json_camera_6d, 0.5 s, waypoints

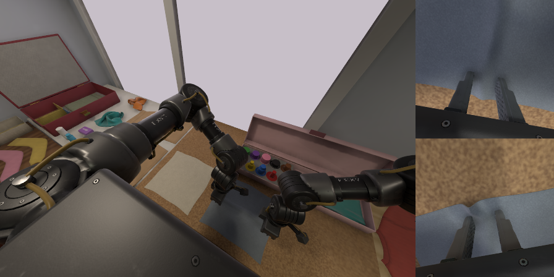R 232 351 562, 0 68 73, -53 62 -58, 30. L 59 271 636, 0 68 73, -53 62 -58, 32. Base. Head 30 47. Camera 1463, 0 -68 -73
{"right": {"position": [0.232, 0.351, 0.562], "rotation": [0.845, 0.391, -0.364, -0.534, 0.617, -0.577], "gripper": 0.030}, "left": {"position": [0.059, 0.271, 0.636], "rotation": [0.847, 0.389, -0.363, -0.532, 0.619, -0.578], "gripper": 0.032}, "base": [0.000, 0.000, 0.000], "head": [0.525, 0.819]}

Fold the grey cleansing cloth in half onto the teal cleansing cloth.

{"right": {"position": [0.233, 0.352, 0.564], "rotation": [0.844, 0.392, -0.365, -0.536, 0.617, -0.577], "gripper": 0.021}, "left": {"position": [0.059, 0.273, 0.639], "rotation": [0.846, 0.390, -0.363, -0.532, 0.618, -0.578], "gripper": 0.022}, "base": [0.000, 0.000, 0.000], "head": [0.524, 0.821]}
